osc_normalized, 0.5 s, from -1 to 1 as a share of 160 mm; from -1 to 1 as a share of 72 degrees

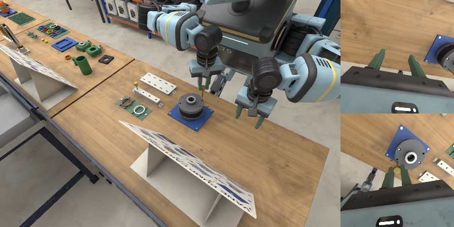R 434 35 985, 0 -1 -100, 72 -70 1, 19. L 469 249 962, 1 1 -100, -1 -100 -1, 64. Base. Camera 939 324 1522, -45 -44 -77, -64 77 -7

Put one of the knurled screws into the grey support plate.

[-0.001, -0.001, -0.059, -0.003, 0.001, 0.002, 1.00, 0.000, 0.000, 0.000, 0.000, 0.000, 0.000, -0.17, 0.000, 0.000, 0.000]
